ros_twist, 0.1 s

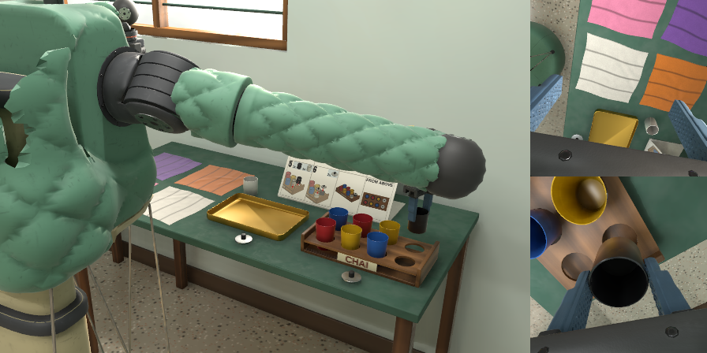R 691 -634 934, -1 0 -100, 91 -42 -1, 52. L 679 359 1224, 0 0 -100, 100 -7 0, 110. Base. Camera -738 -871 1626, 82 42 -39, 46 -89 1

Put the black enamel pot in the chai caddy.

right_twist: {linear: {x: 0.005, y: 0.000, z: -0.131}, angular: {x: 0.00, y: 0.00, z: 0.00}}
right_gripper: {position: 0.048}
left_twist: {linear: {x: 0.000, y: 0.000, z: 0.000}, angular: {x: 0.00, y: 0.00, z: 0.00}}
left_gripper: {position: 0.110}
cmd_vel: {linear: {x: 0.000, y: 0.000}, angular: {z: 0.00}}
